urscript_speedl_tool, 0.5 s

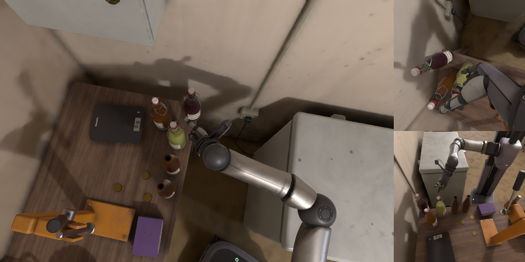R -20 777 250, -60 24 76, 25 96 -11, 61, tips 12 -10 103, 12 90 104, 5 36 63, -9 34 55. Camera 1037, 0 96 28, 100 0 0

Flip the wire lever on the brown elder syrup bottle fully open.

speedl(in_tool([0.161, 0.030, 0.082, 0.14, -0.28, -0.18]), a=5)
rq_move(63)
set_thumb([0.000, 0.000, 0.000])
set_index([0.000, 0.000, 0.000])
set_middle([0.000, 0.000, 0.000])
set_ring([0.000, 0.000, 0.000])
